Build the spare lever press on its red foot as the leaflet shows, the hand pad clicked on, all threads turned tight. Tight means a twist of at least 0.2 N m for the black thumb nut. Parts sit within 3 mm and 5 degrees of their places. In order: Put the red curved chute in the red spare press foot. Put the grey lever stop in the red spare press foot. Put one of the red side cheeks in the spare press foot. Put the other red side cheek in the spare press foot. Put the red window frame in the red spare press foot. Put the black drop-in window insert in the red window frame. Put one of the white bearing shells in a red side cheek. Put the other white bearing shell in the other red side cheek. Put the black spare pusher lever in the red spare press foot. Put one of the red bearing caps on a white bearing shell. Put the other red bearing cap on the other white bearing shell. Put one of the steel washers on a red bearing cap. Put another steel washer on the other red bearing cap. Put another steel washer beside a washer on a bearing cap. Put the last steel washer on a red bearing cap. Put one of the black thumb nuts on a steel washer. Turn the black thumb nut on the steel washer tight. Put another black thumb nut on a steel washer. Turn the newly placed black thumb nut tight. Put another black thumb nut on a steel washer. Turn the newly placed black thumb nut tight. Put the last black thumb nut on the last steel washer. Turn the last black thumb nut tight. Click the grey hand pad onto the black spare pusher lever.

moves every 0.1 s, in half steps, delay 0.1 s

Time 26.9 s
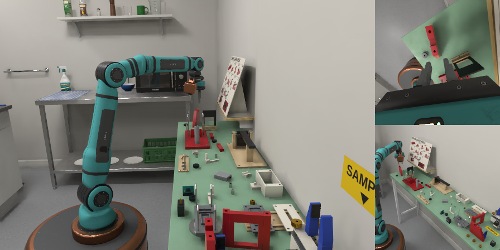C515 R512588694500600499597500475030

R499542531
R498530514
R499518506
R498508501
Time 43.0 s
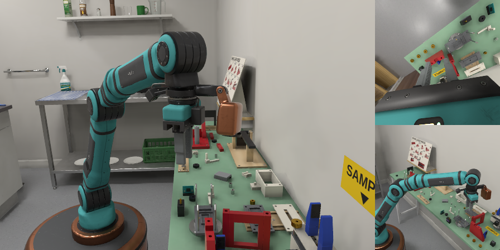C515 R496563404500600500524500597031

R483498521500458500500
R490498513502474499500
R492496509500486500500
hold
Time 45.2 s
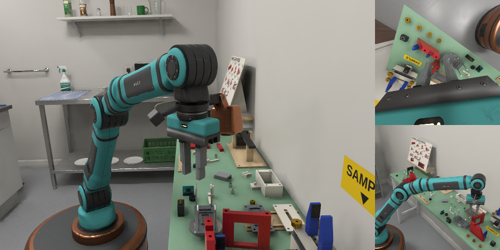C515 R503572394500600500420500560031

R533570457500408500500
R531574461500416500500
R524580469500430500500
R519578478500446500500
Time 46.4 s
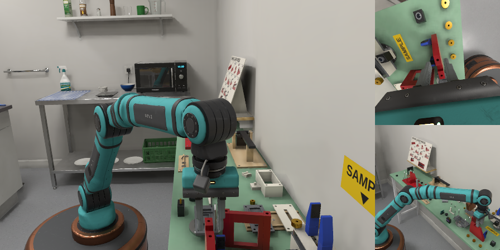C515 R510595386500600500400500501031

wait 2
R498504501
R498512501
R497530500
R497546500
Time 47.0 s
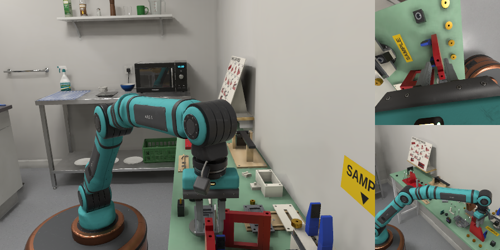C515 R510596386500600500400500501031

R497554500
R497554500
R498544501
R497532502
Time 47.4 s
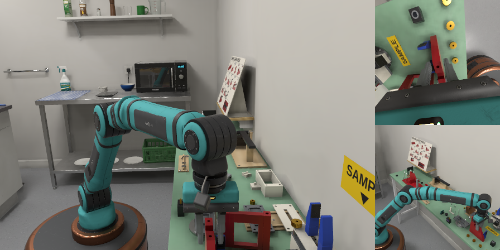C515 R510605385500600500400500502031

hold
hold
hold
hold
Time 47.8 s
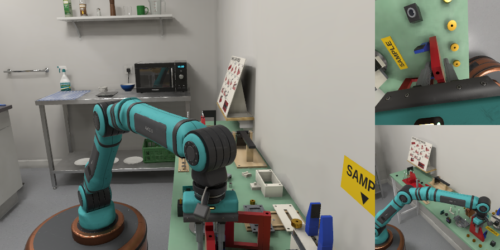C515 R510609385500600500400500502031

R500498503500500500469
hold
hold
hold
hold
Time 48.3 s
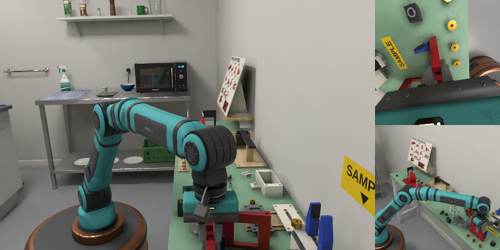C515 R510609385500600500400500502018

hold
R498494501
R498490501
R498478501
R498460504
R498434504
R498408507
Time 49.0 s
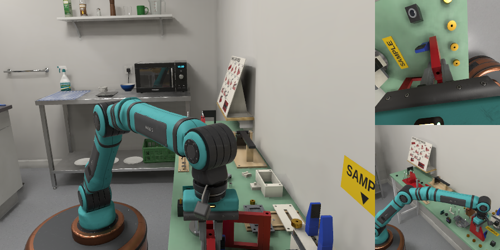C515 R510607385500600500400500502018

R497382515
R496364528
R496360554
R496368581
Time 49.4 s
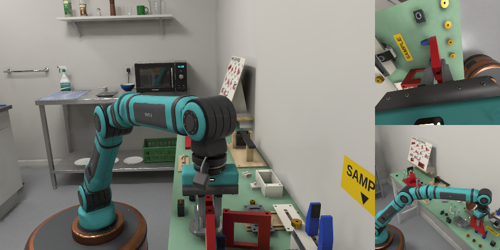C515 R510591387500600500400500501018

R495392612
R493416639
R492442657
R490462668
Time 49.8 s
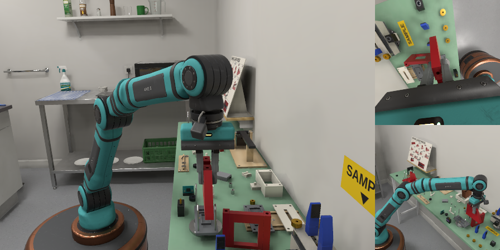C515 R509574401500600500400500501018

R491474673
R489482677
R489484677
R490486678
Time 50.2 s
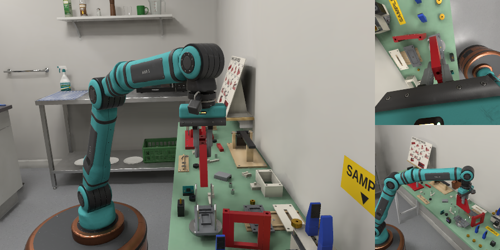C515 R508569427500600500400500502018

R490486678
R490486678502498499500
R490484678
R490484678
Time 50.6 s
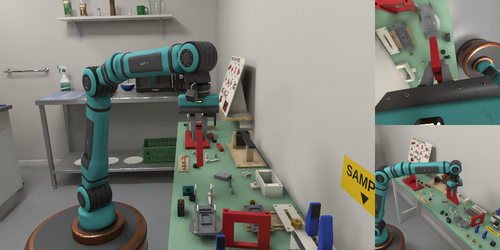C515 R507567458500600500400500501018

R490484678
R492486677
R492486677
R492486677
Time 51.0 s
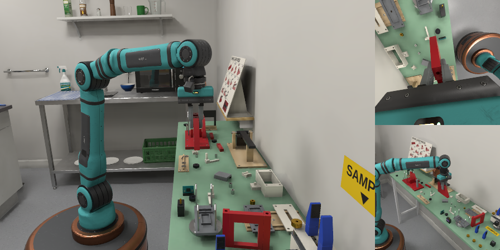C515 R505566482500600500400500501018

R490486678
R490486678
R490486678
R492484677
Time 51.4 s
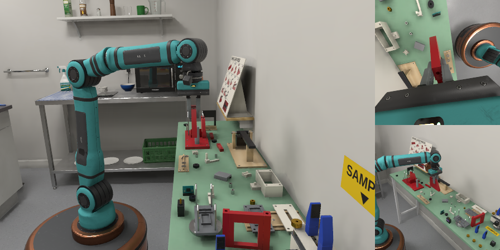C515 R504564510500600499400500501018

R492484677
R492486677503498500500
R492486677
R491486676
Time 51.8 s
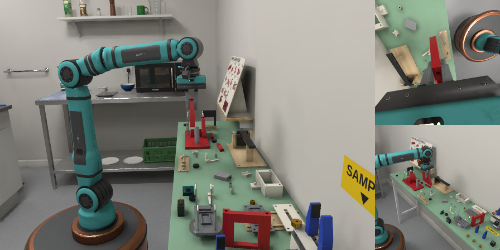C515 R503563537500600499400500501018

R491486676
R492486677
R492484677
R492486677
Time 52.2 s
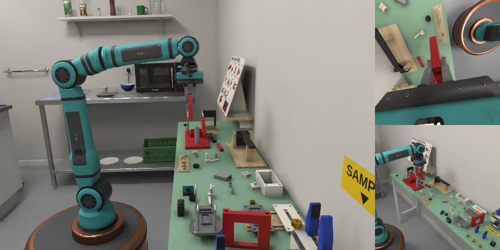C515 R502561568500600499400500500018

R492486677
R492486677502498499500
R492488677
R491494676
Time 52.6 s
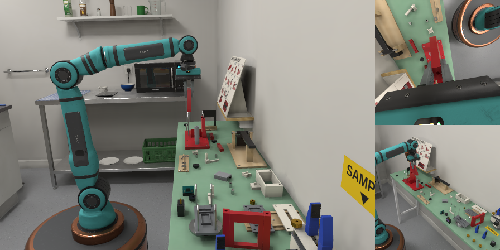C515 R501560592500600499400500500018

R492506667
R492522652
R494542618
R496558584
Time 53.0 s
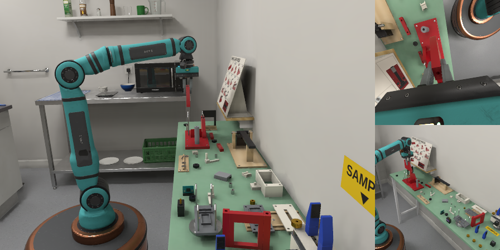C515 R499561621500600499400500499018

R496560548
R498550524
R499534508
R500518503
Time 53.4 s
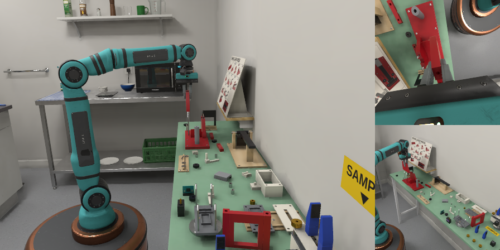C515 R499570629500600500400500499018

R498508501
hold
hold
hold
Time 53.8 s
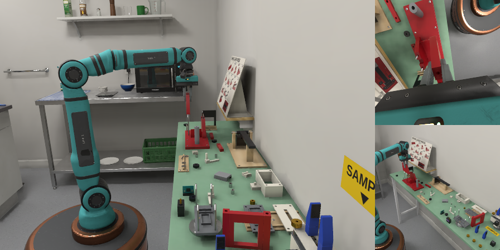C515 R499573629500600500400500499018

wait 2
R498498497
R496498495
hold
R496496495
hold
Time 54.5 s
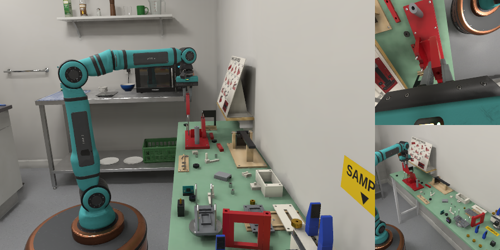C515 R499573629500600500400500499018

hold
hold
R499504498
R499510498
R499518498
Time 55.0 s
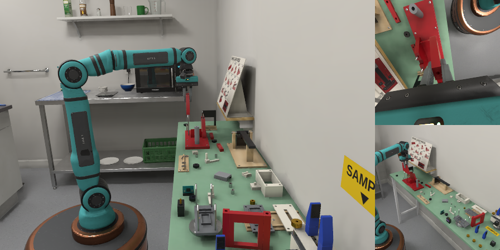C515 R499573629500600500400500499018

R497522500
R496536498
R496552498
R497574500
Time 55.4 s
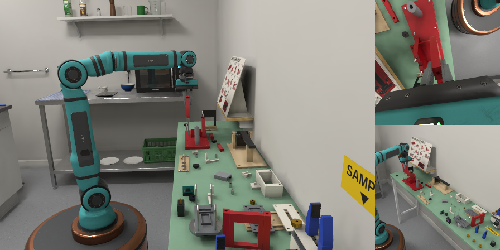C515 R499579629500600500400500499018

R497588500
R497598500
R499598498
R498588497
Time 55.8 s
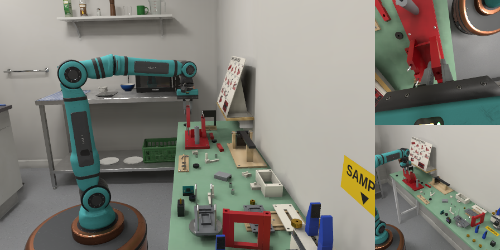C515 R499594629500600500400500499018

R498574497
R496552498
R497532500
R497516500
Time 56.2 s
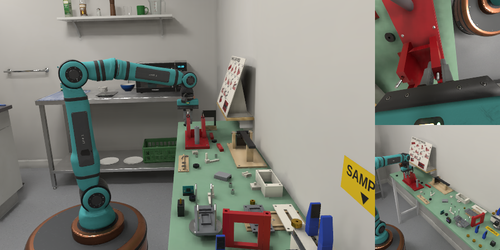C515 R499604629500600500400500499018

hold
hold
hold
R497498500500500500510
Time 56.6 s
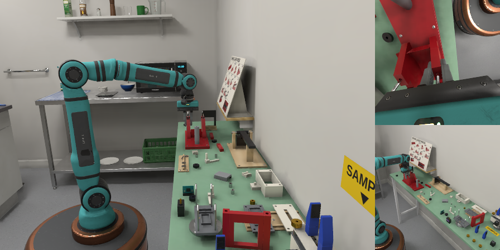C515 R499605629500600500400500499018

R497498500500500500507
hold
hold
R499498498
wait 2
R499496498500500500503
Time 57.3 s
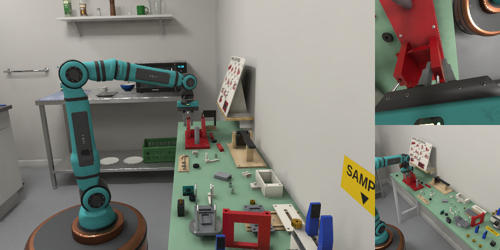C515 R499605629500600500400500499025

R497492500
R497478500
R498462497
R498438491500502500500
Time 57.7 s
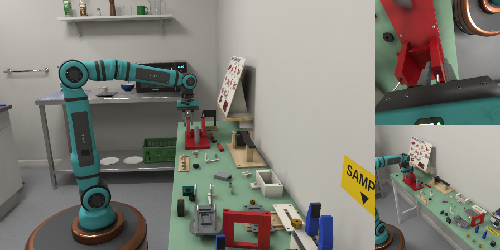C515 R499603629500600500400500499028

R501420479500504500500
R504412452500510500500
R511414422500518500500
R516430385500526500500
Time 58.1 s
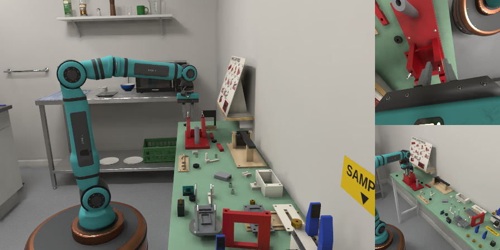C515 R500592625500600500400500502028

R521450359500532500500
R522468337500536500500
R522482327500538500500
R523490322497540500500
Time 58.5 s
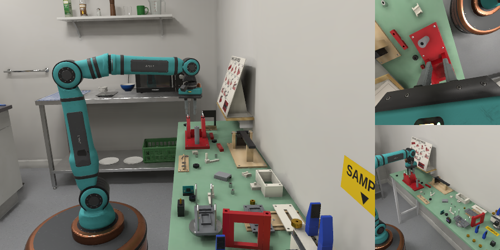C515 R503584604500600501402500519028

R523494319497540500500
R523496319497540500500
R523496319497540500500
R523496319497540500500
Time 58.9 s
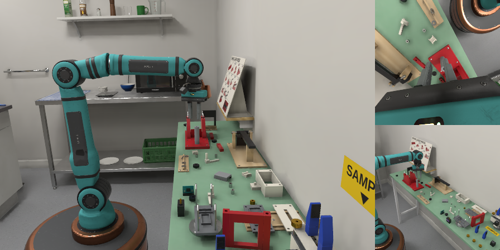C515 R507584576500600501408499540028

R525496318497540500500
R525498318497540500500
R525498318497540500500
R526498319497540500500
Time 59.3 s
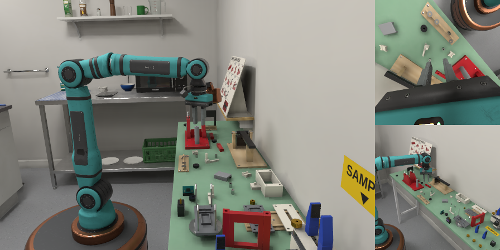C515 R511583548500600501419499558028

R526498319497540500500
R526498319497540500500
R523498319497540500500
R523498319498540501500
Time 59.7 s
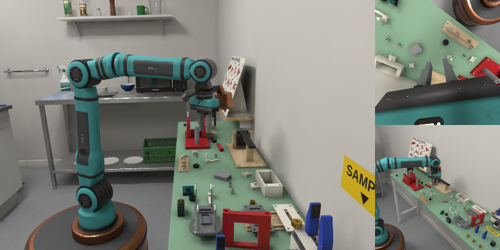C515 R516583517500600501435499576028

R524498321498540501500
R526498319498540501500
R526498319497540500500
R524498321497540500500
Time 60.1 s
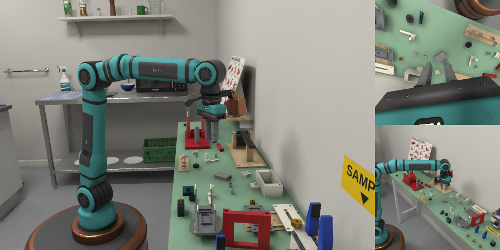C515 R520582492500600501451499587028

R524496321497540500500
R525496322497540500500
R527498321498540501500
R525498322498540501500
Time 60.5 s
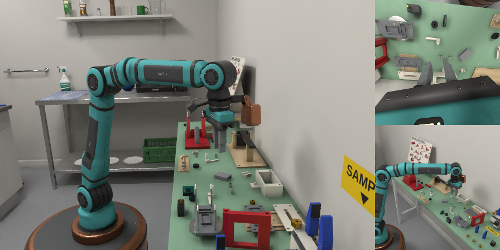C515 R525582461500600501474499596028

R527500321498540501500
R525500322497540500500
R525502322497540500500
R524510331497538500500
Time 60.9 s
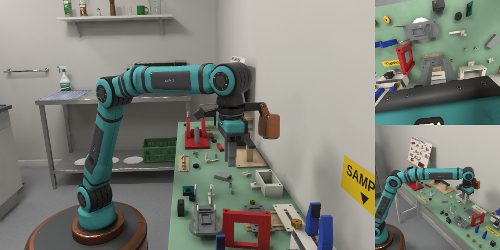C515 R528582436500600501492499600028

R523520342498536501500
R518536368498530501500
R514548399498524501500
R509550433
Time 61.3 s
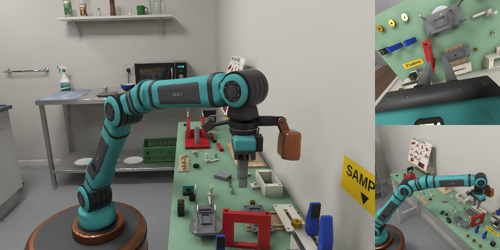C515 R532587410500600501513499599028

R504544462497508500500
R502532483
R501518494
hold
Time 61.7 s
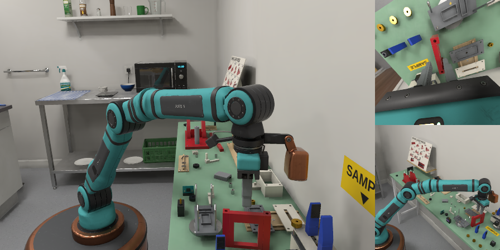C515 R533593405500600500516500599028

R498502501500500500500
hold
hold
hold
hold
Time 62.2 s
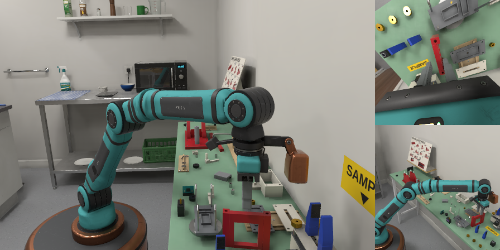C515 R533593405500600500516500599028

R500496503
R499496506
hold
R499496506
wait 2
R498508504
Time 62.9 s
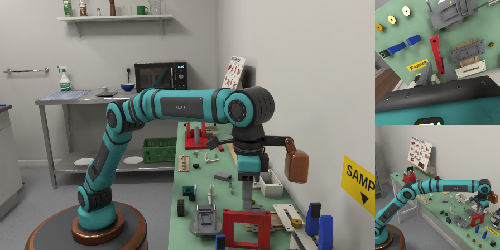C515 R533593406500600500516500599028

R498522504
R498542504
R498556504
R498556504
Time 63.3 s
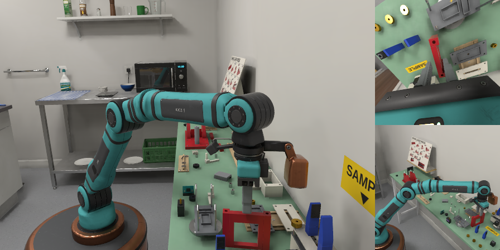C515 R533598406500600500516500599028

R498544504
R500526503
hold
hold
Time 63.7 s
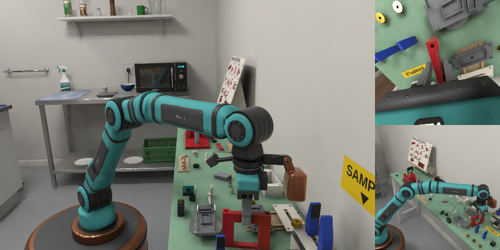C515 R533605406500600500516500599028

hold
hold
R498498501500500500472
hold
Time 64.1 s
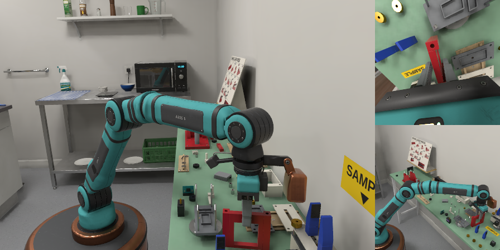C515 R533605406500600500516500599014

hold
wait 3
R497494502
R497490502
R497476502
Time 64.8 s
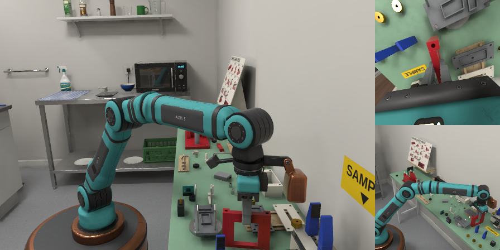C515 R533605406500600500516500599013

R500460503
R500432503
R500406503
R500374503
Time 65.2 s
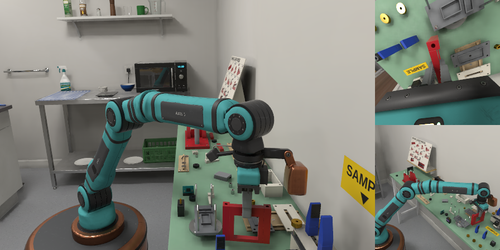C515 R533599406500600500516500599013

R498352504
R497346510500498500500
R495350516500496500500
R493362540500486500500
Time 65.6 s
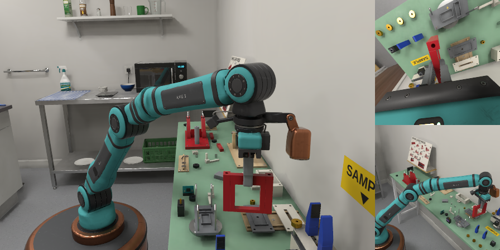C515 R533577406500600500516500599013

R491378570500474500500
R486406601501464502500
R485436619500456500500
R484462631500452500500
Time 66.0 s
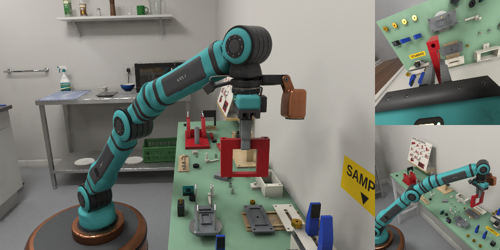C515 R532559419500600500499500600013

R484480648500444500500
R481488663500440500500
R481492676500434500500
R479494680502432499500
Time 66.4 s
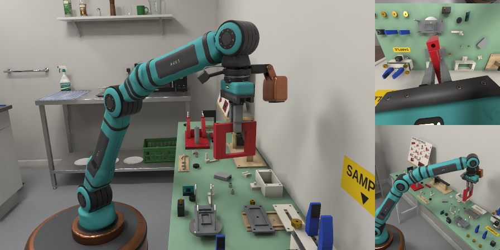C515 R530557439499600500472500596013

R480496681502432499500
R480496681502432499500
R480496681502432499500
R480496681500432500500
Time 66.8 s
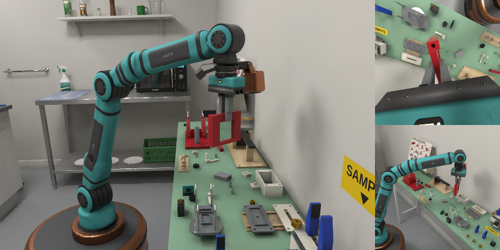C515 R527557471500600500435500576013

R480496681500432500500
R480496681501432502500
R480496681503432500500
R480496681503432500500
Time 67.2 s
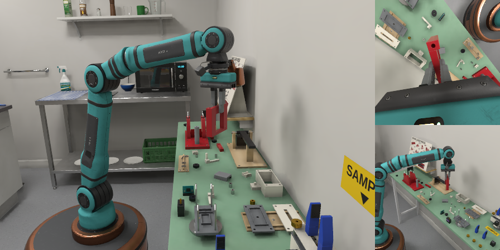C515 R524557495500600499414500551013

R481496680502432499500
R481496680502430499500
R481496680502430499500
R483496682503432500500
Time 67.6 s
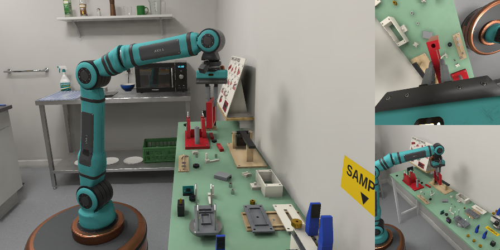C515 R522557523500600499401500516013

R481494683501432502500
R483496682501432502500
R481494680501432502500
R481496680503432500500
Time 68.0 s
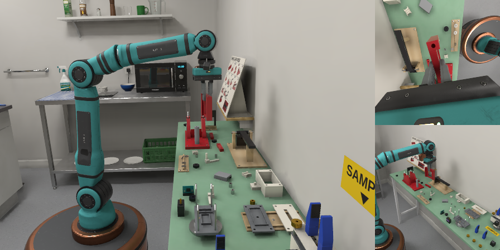C515 R519557551500600499402500479013

R481496680503432500500
R481496680503430500500
R481496680502430499500
R481494680502430499500
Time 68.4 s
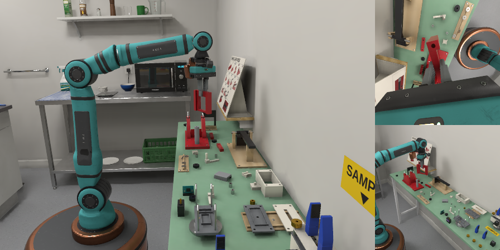C515 R516557579500600499417499445013

R481496680502432499500
R481496680503432500500
R483496682501432502500
R483496682501432502500
